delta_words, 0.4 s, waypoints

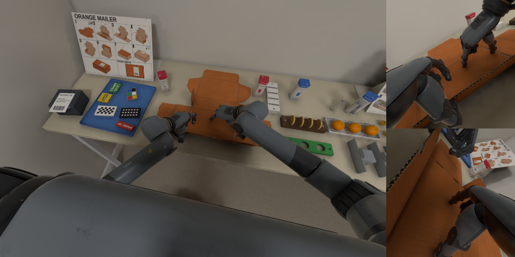R 140 654 418, 9 97 25, -88 -4 48, 67, tips 17 -11 121, 28 100 125, 6 44 75, -13 40 67. L -17 616 353, 29 96 3, -37 14 -92, 28, tips 17 -16 108, 27 -77 109, 6 -44 75, -13 -40 67. Base. Camera 672, 0 87 50, 100 0 0

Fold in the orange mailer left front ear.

R right 4 down 19 near 4 tipnear 1 tipright 1 close 15t503504501i499491502m500500499r500500500 L left 40 down 1 away 16 tipnear 1 tipright 1 open 11t500509511i501491511m500500500r500500500
